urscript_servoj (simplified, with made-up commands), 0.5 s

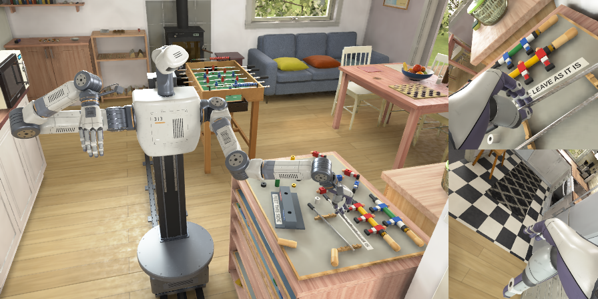R joints 116 73 -63 133 -81 104 -119, 360 -269 355, 0 0 -100, 100 0 0, 96, tips 15 -12 123, 21 106 124, 4 106 125, -13 107 122, -28 104 102. L joints 70 0 63 64 -80 -72 36, 603 594 83, 2 0 -100, 1 -100 1, 3, tips 15 -37 124, 24 -55 126, 7 -55 125, -10 -42 56, -22 -42 51. Torso joints 643. Base. Camera 1472 -126 932, -84 24 -49, 26 97 2
right: servoj([2.0263, 1.2720, -1.0934, 2.3258, -1.4061, 1.8232, -2.0801])
right: rq_move(0)
right: set_thumb([0.015, -0.012, 0.123])
right: set_index([0.021, 0.106, 0.124])
right: set_middle([0.004, 0.106, 0.125])
right: set_ring([-0.013, 0.107, 0.122])
right: set_little([-0.028, 0.104, 0.102])
left: servoj([1.2219, -0.0033, 1.1054, 1.1141, -1.3978, -1.2643, 0.6356])
left: rq_move(247)
left: set_thumb([0.015, -0.037, 0.124])
left: set_index([0.024, -0.055, 0.126])
left: set_middle([0.007, -0.055, 0.125])
left: set_ring([-0.010, -0.042, 0.056])
left: set_little([-0.022, -0.042, 0.051])
set_torso([0.643])
set_base([0.000, 0.000, 0.0000])

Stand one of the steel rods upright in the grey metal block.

right: servoj([2.0264, 1.2714, -1.0934, 2.3261, -1.4061, 1.8235, -2.0792])
left: servoj([1.2514, 0.0050, 1.1357, 1.2744, -1.3445, -1.2996, 0.5417])
left: rq_move(255)
left: set_thumb([0.017, -0.049, 0.120])
left: set_index([0.023, -0.048, 0.123])
left: set_middle([0.006, -0.049, 0.122])
left: set_ring([-0.011, -0.042, 0.057])
